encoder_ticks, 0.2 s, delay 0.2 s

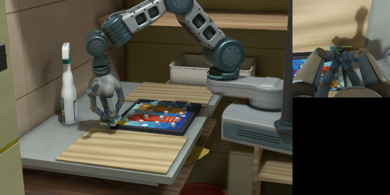R joints -10 -45 35 89 20 64 71, 506 308 66, 3 -22 -98, 83 -54 14, 9, tips 0 -14 157, 13 0 157, 0 14 157, -15 0 157. Torso joints 549. Base. Camera -466 1528 614, 53 -79 -30, -83 -55 -2
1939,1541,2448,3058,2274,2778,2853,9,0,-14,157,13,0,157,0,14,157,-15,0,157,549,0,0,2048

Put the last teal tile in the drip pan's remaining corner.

2086,1495,2338,3200,2193,2711,2505,0,0,-6,153,3,0,151,0,3,151,-3,0,151,549,0,0,2048
